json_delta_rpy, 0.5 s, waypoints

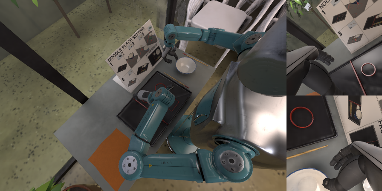R 404 -288 909, -62 -20 -75, 72 24 -66, 34, tips 15 22 124, 21 71 125, 4 71 125. L 426 90 967, 0 0 -100, -100 0 0, 96, tips 15 12 123, 21 -106 124, 4 -106 125. Base. Camera 272 322 1681, 23 -33 -91, -89 -46 -6

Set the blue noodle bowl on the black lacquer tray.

{"right": {"position": {"x": -26.9, "y": -8.8, "z": -63.0}, "rotation": {"roll": 0.1, "pitch": -0.1, "yaw": -0.1}, "thumb": {"thumb_x": -0.3, "thumb_y": -0.3, "thumb_z": 0.0}, "index": {"index_x": 0.0, "index_y": 0.5, "index_z": 0.0}, "middle": {"middle_x": 0.0, "middle_y": 0.7, "middle_z": -0.3}}, "left": {"position": {"x": 0.0, "y": 0.0, "z": -0.2}}, "base": {"forward": -0.1, "left": 0.2, "turn_left": 0.0}}
